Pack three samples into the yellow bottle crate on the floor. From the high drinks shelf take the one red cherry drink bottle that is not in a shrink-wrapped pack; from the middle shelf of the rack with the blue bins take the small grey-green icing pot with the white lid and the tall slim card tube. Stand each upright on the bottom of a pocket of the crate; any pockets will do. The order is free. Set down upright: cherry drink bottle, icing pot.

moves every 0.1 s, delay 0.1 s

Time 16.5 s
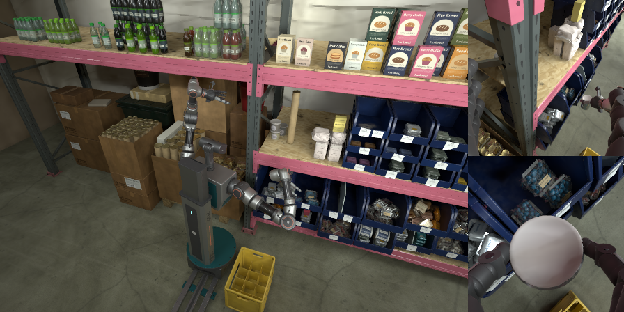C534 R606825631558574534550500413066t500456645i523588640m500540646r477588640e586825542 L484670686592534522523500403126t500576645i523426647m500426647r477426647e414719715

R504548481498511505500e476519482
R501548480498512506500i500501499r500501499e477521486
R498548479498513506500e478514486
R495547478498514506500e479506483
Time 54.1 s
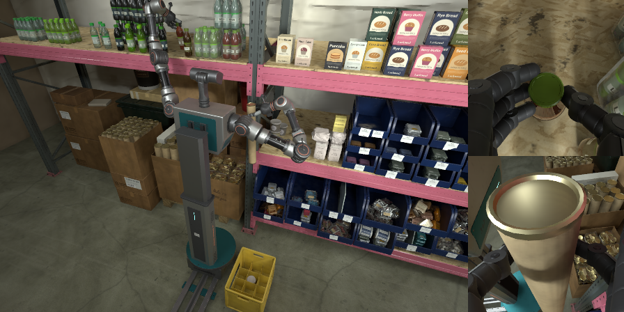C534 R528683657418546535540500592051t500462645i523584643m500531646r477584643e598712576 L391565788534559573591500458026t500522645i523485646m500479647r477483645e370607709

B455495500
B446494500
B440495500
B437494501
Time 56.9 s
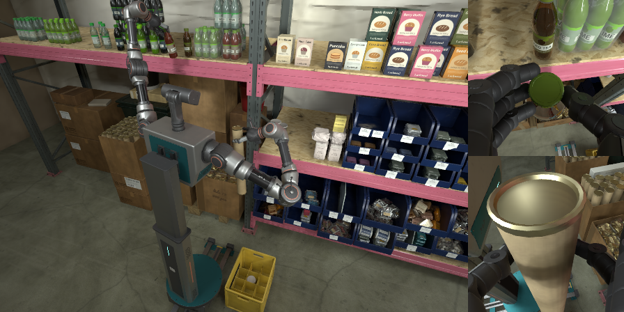C534 R506683572423545545550500586051t500462645i523584643m500531646r477584643e567712485 L386565718543558569585500447025t500522645i523485646m500479646r477483645e356607645

B498499491
B499499494
B499500497
B499500498
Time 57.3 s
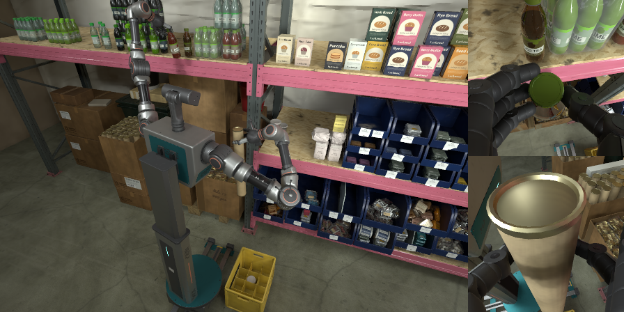C534 R507683569424545547553500585051t500462645i523584643m500531646r477584643e565712480 L391565718545558568583500445025t500522645i523485646m500479646r477483645e358607646

B499500498
B499500496
B499500493
B498499490
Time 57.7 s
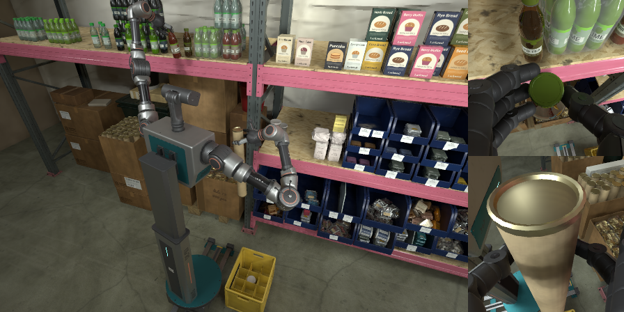C534 R507683568425546548553500585051t500462645i523584643m500531646r477584643e564712479 L392565718545558567583500444025t500522645i523485646m500479646r477483645e359607646

B497499488
B496499487
B496499485
B496499484
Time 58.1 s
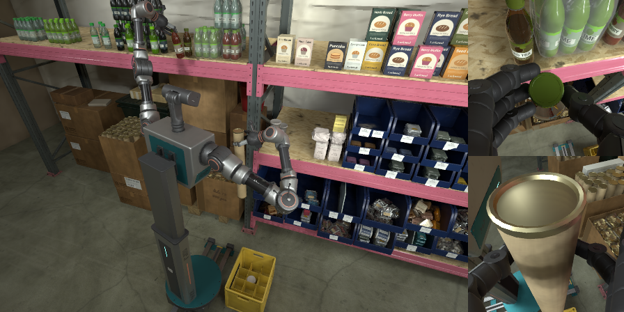C534 R507683564426545550556500583051t500462645i523584643m500531646r477584643e561712473 L398565718548558566581500441025t500522645i523485646m500479646r477483645e362607647

B496498484
B495499484
B495499484
B496498484
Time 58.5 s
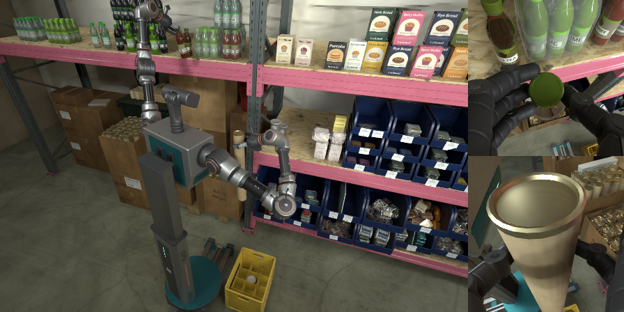C534 R508683557429545554560500580051t500462645i523584643m500531646r477584643e557712464 L406565717551558563578500437025t500522645i523485646m500479646r477483645e367607647

B497499485
B497499487
B497499490
B498499492
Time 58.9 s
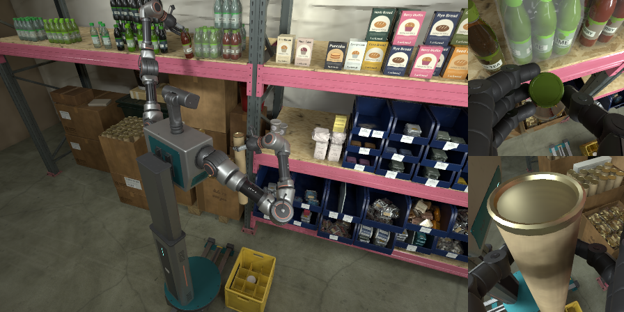C534 R508683551432545557564500577051t500462645i523584643m500531646r477584643e553712456 L414565715554558561575500434025t500522645i523485646m500479646r477483645e372607648

B499499494
hold
B499500498
B499500497
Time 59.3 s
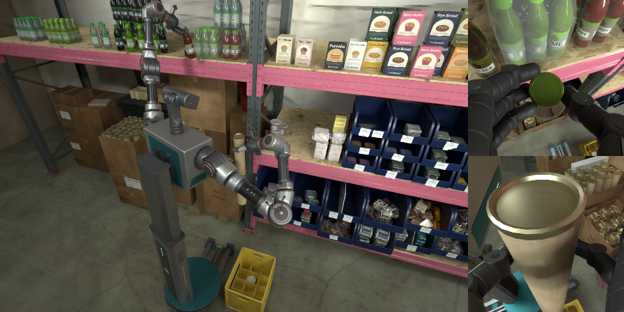C534 R508683549433545558565500576051t500462645i523584643m500531646r477584643e552712453 L417565715555558560574500433025t500522645i523485646m500479646r477483645e373607648

B499499495
B498499493
B497499490
B497498488
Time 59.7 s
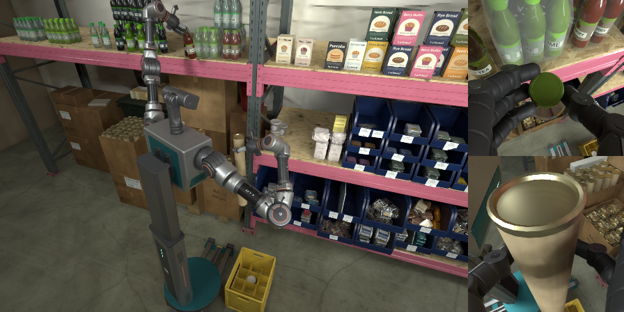C534 R508683548433546559566500575051t500462645i523584643m500531646r477584643e550712451 L419565715556558559573500432025t500522645i523485646m500479646r477483645e375607648

B496498486
B496499485
B496498484
B496498484
